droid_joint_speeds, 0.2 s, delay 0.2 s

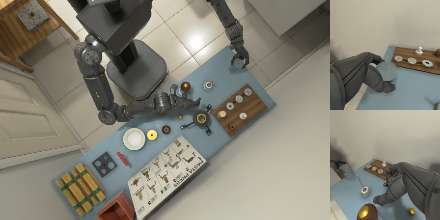R joints 42 32 -43 114 47 -62 68, 526 -10 202, -5 70 -72, 100 6 0, 62, tips 12 2 104, 20 76 105, 5 77 105, -8 34 55, -18 33 50. L joints 33 57 -37 94 51 -43 67, 605 312 110, 26 -53 -81, -90 -44 0, 48, tips 12 -8 104, 20 -68 105, 5 -69 105, -8 -34 48, -18 -34 44. Torso joints 692. Base. Camera 525 -231 1255, -5 7 -100, 75 66 0

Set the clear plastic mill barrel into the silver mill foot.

[0.01, 0.00, 0.00, 0.00, 0.01, -0.01, 0.00, 0.23, 0.000, 0.000, 0.000, 0.000, 0.000, 0.000, 0.000, 0.000, 0.000, 0.000, 0.000, 0.000, 0.000, 0.000, 0.000, 0.23, 0.00, -0.01, 0.65, -0.17, -0.63, 0.52, 0.61, 0.004, -0.027, -0.010, -0.002, 0.014, -0.004, 0.000, 0.013, -0.005, 0.000, 0.000, 0.000, 0.000, 0.000, 0.000, -0.005, 0.000, 0.000, 0.00]
